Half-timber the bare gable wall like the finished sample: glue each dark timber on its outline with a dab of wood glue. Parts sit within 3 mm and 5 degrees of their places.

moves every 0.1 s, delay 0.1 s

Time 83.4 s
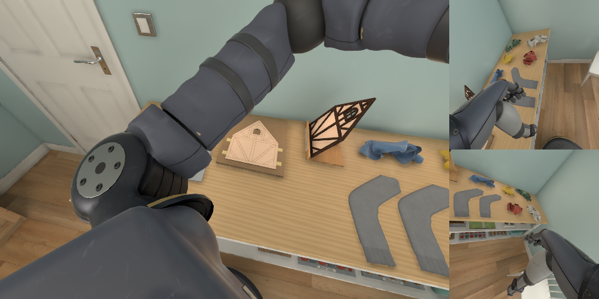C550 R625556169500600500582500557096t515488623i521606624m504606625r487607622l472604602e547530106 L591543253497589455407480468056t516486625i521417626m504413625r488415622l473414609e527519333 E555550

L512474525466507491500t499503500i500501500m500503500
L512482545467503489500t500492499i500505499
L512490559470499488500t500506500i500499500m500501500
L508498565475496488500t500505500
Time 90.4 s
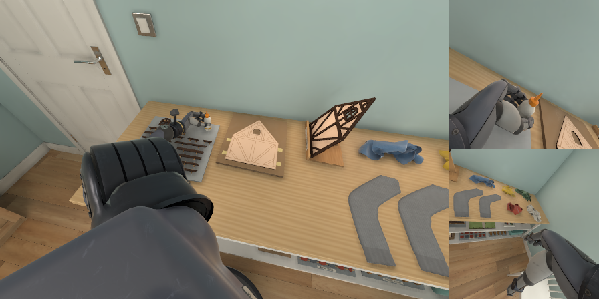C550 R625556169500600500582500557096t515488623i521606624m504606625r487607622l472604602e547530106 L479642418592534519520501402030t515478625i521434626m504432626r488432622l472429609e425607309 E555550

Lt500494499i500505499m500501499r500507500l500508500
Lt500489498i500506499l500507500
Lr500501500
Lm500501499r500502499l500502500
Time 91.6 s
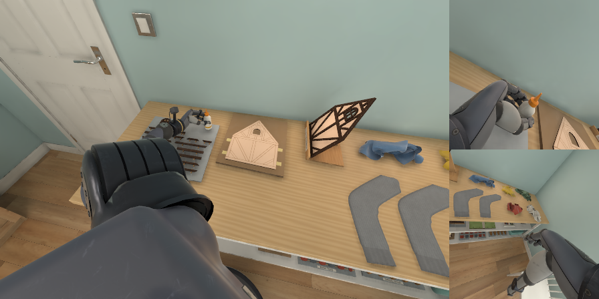C550 R625556169500600500582500557096t515488623i521606624m504606625r487607622l472604602e547530106 L479637416592535518518503402029t515478625i521436626m504434625r487437622l472439609e420604308 E555550

L515479485522515513500e504507493
L518485483526517515500e510512494
L519490482527517515500
L520492482527517515500
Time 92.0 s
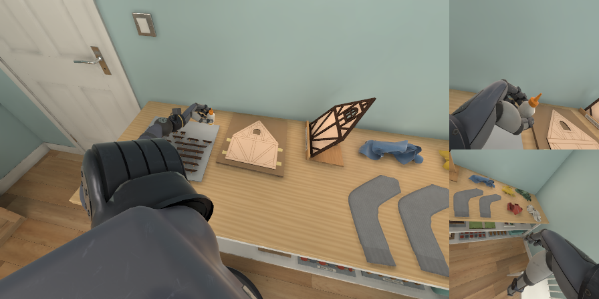C550 R625556169500600500582500557096t515488623i521606624m504606625r487607622l472604602e547530106 L486629410586549512492537408029t515479625i521436626m504434625r487437622l472439609e423608306 E555550

L522494481527517515500
L523496480528517514500
L524497479528516514500e509507498
L524498478528516514500e505504498
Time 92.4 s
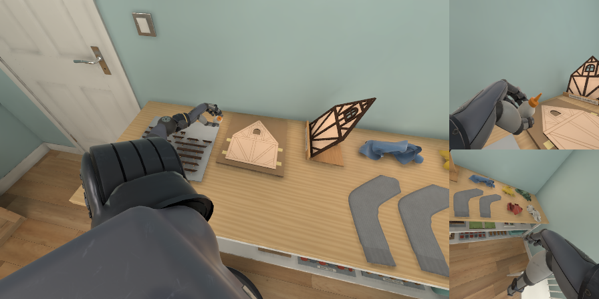C550 R625556169500600500582500557096t515488623i521606624m504606625r487607622l472604602e547530106 L495627401577562515461565435029t515479625i521436626m504434625r487437622l472439609e428612304 E555550

L525499478528515515500
L526500478529514514500
L526501478529514514500
L526502478529514515500
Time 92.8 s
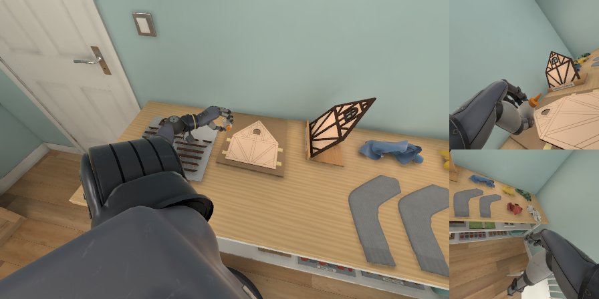C550 R625556169500600500582500557096t515488623i521606624m504606625r487607622l472604602e547530106 L506627392568568527435573478029t515479625i521436626m504434625r487437622l472439609e431614302 E555550

L526503479529513515500e499500499
L526504479529512515500
L526505479529512516500
L526506479529512516500
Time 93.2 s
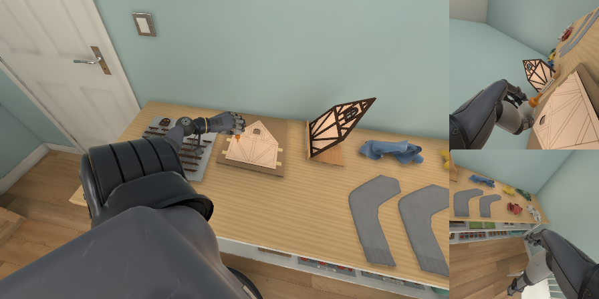C550 R625555169500600500582500557096t515488623i521606624m504606625r487607622l472604602e547530106 L518629382557566548418552526029t515479625i521436626m504434625r487437622l472439609e430614302 E555550

L526507480529511516500
L526509481529510517500
L524511483528510518500
L522513485527510518500
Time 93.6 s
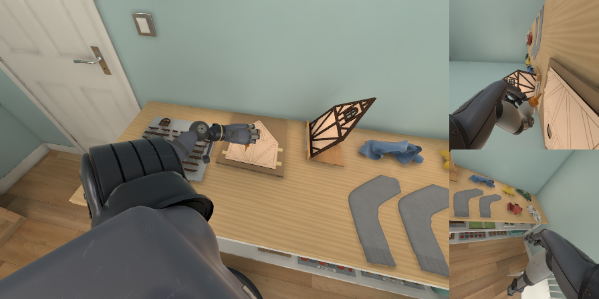C550 R625555169500600500582500557096t515488623i521606624m504606625r487607622l472604602e547530106 L528632376551557565416518551029t515479625i521436626m504434625r487437622l472439609e430614303 E555550

L519516488524509516500
L514516491519507512500
L507510495510504507500
Li499506499m500500501r501503499
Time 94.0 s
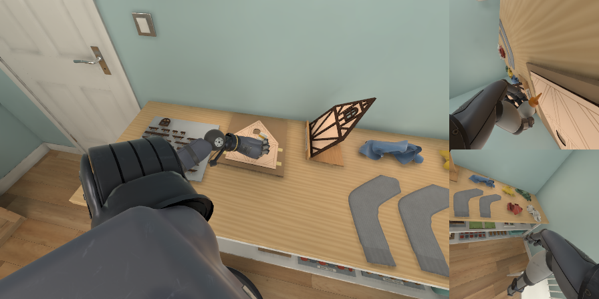C550 R625556169500600500582500557096t515488623i521606624m504606625r487607622l472604602e547530106 L535638371549544575423482561029t515478625i522436626m504434625r487437622l472439609e431614305 E555550

L500500500
hold
L500501500t499491498m500502499
L500505499
